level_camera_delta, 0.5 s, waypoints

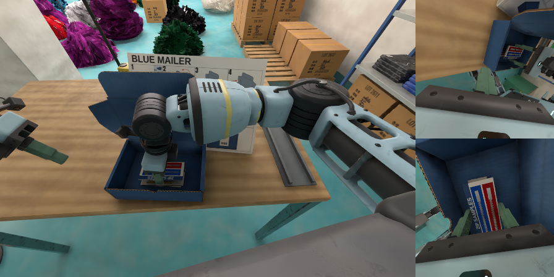R -134 419 232, -13 99 -1, 2 1 100, 57. L -361 332 216, 56 83 -2, 83 -56 -2, 0. Base. Head -13 50. Camera 472, 0 77 64, 100 0 0

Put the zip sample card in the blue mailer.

R500521500500500501492 L500500500501500501500 B500500500 E499500
